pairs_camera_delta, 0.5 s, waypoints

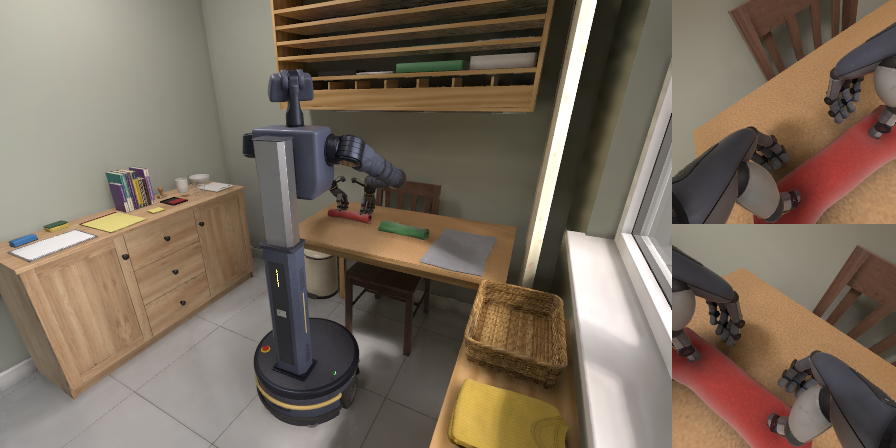R 155 -68 1987, -29 93 23, 34 -13 93, 37, tips 15 20 124, 21 73 126, 4 73 126, -13 71 122, -28 73 110. L 40 -91 2050, 7 100 4, -63 8 -77, 38, tips 15 -20 124, 21 -74 126, 4 -73 126, -13 -74 123, -28 -74 110. Base. Camera 788, -3 -92 -39

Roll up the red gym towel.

R: position x=+0 y=-13 z=-1 rotation rx=+9.4 ry=+1.7 rz=-4.9 grip=+3 thumb thumb_x=+0 thumb_y=-1 thumb_z=+0 index index_x=+0 index_y=+3 index_z=+0 middle middle_x=+0 middle_y=+2 middle_z=+0 ring ring_x=+0 ring_y=+5 ring_z=+0 little little_x=+1 little_y=+3 little_z=-1 | L: position x=+2 y=-12 z=-4 rotation rx=+8.7 ry=+1.8 rz=-5.1 grip=+7 thumb thumb_x=+0 thumb_y=+5 thumb_z=+0 index index_x=+0 index_y=-1 index_z=-1 middle middle_x=+0 middle_y=-2 middle_z=-1 ring ring_x=+0 ring_y=+0 ring_z=-1 little little_x=+0 little_y=-3 little_z=+0 | base forward=+0 left=+0 turn_left=+0.0
